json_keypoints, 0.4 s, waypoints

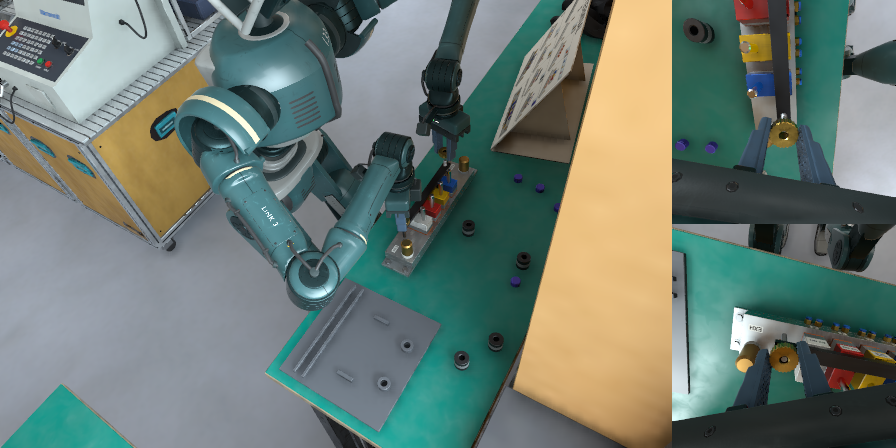R 317 -60 92, 0 0 -100, -36 93 0, 29. L 334 143 121, 1 0 -100, -93 36 -1, 29. Base. Camera 669 -676 961, -43 48 -76, 86 49 -17
{"right": {"points": [316.5, -60.4, 212.5, 325.7, -83.0, 92.5, 307.9, -37.4, 92.5]}, "left": {"points": [332.3, 142.8, 240.8, 310.9, 151.8, 120.5, 356.3, 134.4, 121.0]}, "base": [0.0, 0.0, 0.000]}

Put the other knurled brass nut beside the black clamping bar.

{"right": {"points": [317.6, -60.0, 209.5, 316.1, -79.5, 89.5, 319.5, -40.6, 89.5]}, "left": {"points": [331.6, 143.5, 239.9, 314.0, 150.5, 119.8, 350.2, 136.7, 120.0]}}
